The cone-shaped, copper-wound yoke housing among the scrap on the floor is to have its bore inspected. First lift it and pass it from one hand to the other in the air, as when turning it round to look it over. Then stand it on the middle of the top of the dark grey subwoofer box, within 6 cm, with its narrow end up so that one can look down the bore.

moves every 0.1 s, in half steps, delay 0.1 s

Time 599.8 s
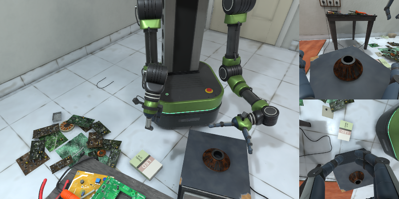C542 R499667396504599510539489591028t500477645i512522647m488522646e499666472 L583691391427521435435508576126t500603627i512398629m488398628e613670497

hold
hold
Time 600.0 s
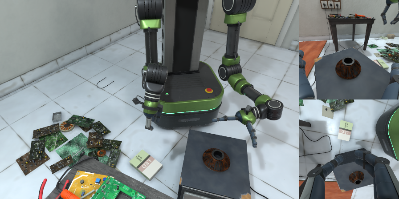C542 R499667396504599510539489591028t500477645i512522647m488522646e499666472 L587683395427521435435508576126t500603627i512398629m488398628e613670499

hold
hold
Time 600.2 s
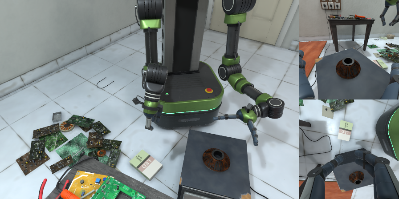C542 R499667396504599510539489591028t500477645i512522647m488522646e499666472 L588682395427521435435508576126t500603627i512398629m488398628e613670500

hold
hold
L498498499
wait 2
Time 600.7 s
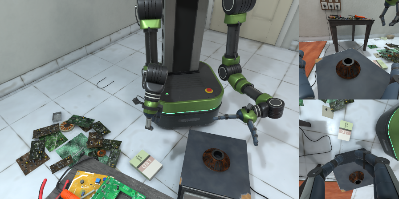C542 R499667396504599510539489591028t500477645i512522647m488522646e499666472 L587682395426520435435508576126t500603627i512398629m488398628e613670500

hold
hold
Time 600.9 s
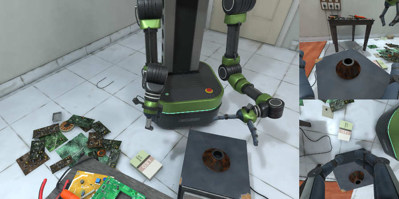C542 R499667396504599510539489591028t500477645i512522647m488522646e499666472 L587682395426520435435508576126t500603627i512398629m488398628e613670500

hold
hold
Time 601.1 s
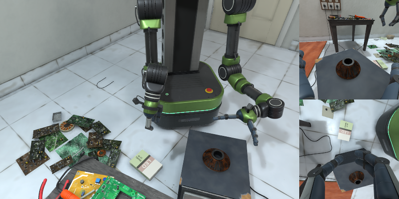C542 R499667396504599510539489591028t500477645i512522647m488522646e499666472 L587682395426520435435508576126t500603627i512398629m488398628e613670499

hold
hold
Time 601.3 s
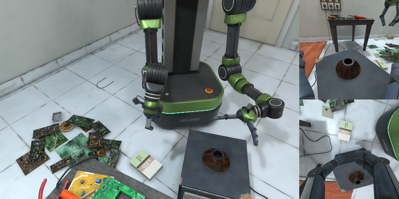C542 R499667396504599510539489591028t500477645i512522647m488522646e499666472 L587682395426520435435508576126t500603627i512398629m488398628e613670499

hold
hold
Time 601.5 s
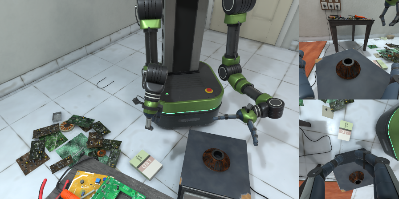C542 R499667396504599510539489591028t500477645i512522647m488522646e499666472 L587682395426520435435508576126t500603627i512398629m488398628e613670499

done
